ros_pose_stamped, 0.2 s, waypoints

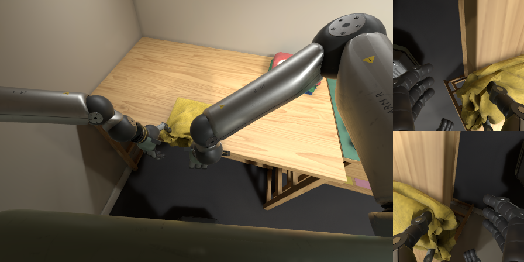R 432 24 -2, 44 14 -89, -90 -2 -44, 81, tips 0 -51 145, 23 48 147, 0 48 147, -23 48 147. L 460 165 -2, 35 -29 -89, 82 -36 44, 83, tips 0 53 144, 23 -48 147, 0 -48 147, -23 -48 147. Base. Head 4 56. Camera 124 6 596, 56 4 -83, 7 -100 0
right_pose: {position: {x: 0.4315, y: 0.0240, z: -0.0017}, orientation: {x: -0.705, y: 0.669, z: -0.113, w: 0.209}}
right_gripper: {position: 0.0814}
right_thumb: {thumb_x: 0.0000, thumb_y: -0.0513, thumb_z: 0.1450}
right_index: {index_x: 0.0230, index_y: 0.0478, index_z: 0.1465}
right_middle: {middle_x: 0.0000, middle_y: 0.0478, middle_z: 0.1467}
right_ring: {ring_x: -0.0230, ring_y: 0.0483, ring_z: 0.1467}
left_pose: {position: {x: 0.4599, y: 0.1654, z: -0.0020}, orientation: {x: 0.823, y: 0.520, z: 0.071, w: 0.219}}
left_gripper: {position: 0.0827}
left_thumb: {thumb_x: 0.0000, thumb_y: 0.0526, thumb_z: 0.1443}
left_index: {index_x: 0.0230, index_y: -0.0482, index_z: 0.1467}
left_middle: {middle_x: 0.0000, middle_y: -0.0478, middle_z: 0.1465}
left_ring: {ring_x: -0.0230, ring_y: -0.0482, ring_z: 0.1467}
base: {forward: 0.0000, left: 0.0000, turn_left: 0.000}
head: {pan: 0.069, tilt: 0.978}

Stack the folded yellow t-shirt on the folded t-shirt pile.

right_pose: {position: {x: 0.4359, y: 0.0240, z: -0.0033}, orientation: {x: -0.703, y: 0.664, z: -0.130, w: 0.221}}
right_gripper: {position: 0.0778}
right_thumb: {thumb_x: 0.0000, thumb_y: -0.0524, thumb_z: 0.1446}
right_index: {index_x: 0.0230, index_y: 0.0428, index_z: 0.1465}
right_middle: {middle_x: 0.0000, middle_y: 0.0428, middle_z: 0.1467}
right_ring: {ring_x: -0.0230, ring_y: 0.0441, ring_z: 0.1467}
left_pose: {position: {x: 0.4622, y: 0.1642, z: -0.0058}, orientation: {x: 0.819, y: 0.516, z: 0.081, w: 0.235}}
left_gripper: {position: 0.0772}
left_thumb: {thumb_x: 0.0000, thumb_y: 0.0517, thumb_z: 0.1446}
left_index: {index_x: 0.0230, index_y: -0.0440, index_z: 0.1466}
left_middle: {middle_x: 0.0000, middle_y: -0.0428, middle_z: 0.1465}
left_ring: {ring_x: -0.0230, ring_y: -0.0440, ring_z: 0.1467}
base: {forward: 0.0002, left: -0.0001, turn_left: 0.000}
